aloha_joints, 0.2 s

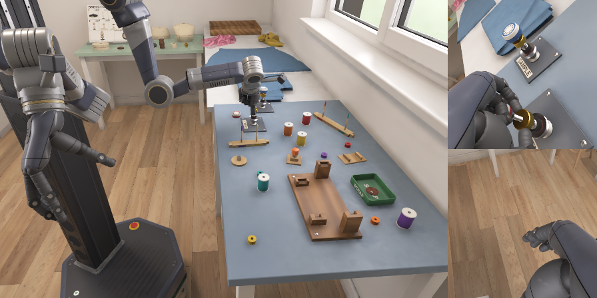R joints -76 39 86 141 -54 -97 63, 346 -275 255, 52 20 -83, -15 -94 -32, 96, tips 15 -12 123, 21 106 124, 4 106 125, -13 107 122, -28 104 102. L joints 1 21 27 78 -46 -92 80, 408 452 59, 0 0 -100, 35 -94 0, 11, tips 17 -28 106, 18 -64 108, 6 -43 74, -10 -40 65, -21 -39 59. Torso joints 652. Base. Camera 713 -523 591, -33 75 -57, 92 40 -1
[0.014, 0.375, 0.470, 1.370, -0.810, -1.610, 1.395, 0.11, 0.017, -0.028, 0.106, 0.018, -0.064, 0.108, 0.006, -0.043, 0.074, -0.010, -0.040, 0.065, -0.021, -0.039, 0.059, -1.333, 0.678, 1.507, 2.454, -0.950, -1.697, 1.107, 1.00, 0.015, -0.012, 0.123, 0.021, 0.106, 0.124, 0.004, 0.106, 0.125, -0.013, 0.107, 0.122, -0.028, 0.104, 0.102, 0.652, 0.000, 0.000, 0.000]

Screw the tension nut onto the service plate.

[0.043, 0.208, 0.437, 1.553, -0.624, -1.373, 0.980, 0.00, 0.018, -0.037, 0.103, 0.019, -0.055, 0.103, 0.006, -0.043, 0.071, -0.010, -0.040, 0.063, -0.020, -0.039, 0.056, -1.330, 0.679, 1.505, 2.450, -0.949, -1.695, 1.109, 1.00, 0.015, -0.012, 0.123, 0.021, 0.106, 0.124, 0.004, 0.106, 0.125, -0.013, 0.107, 0.122, -0.028, 0.104, 0.102, 0.652, 0.000, 0.000, 0.000]
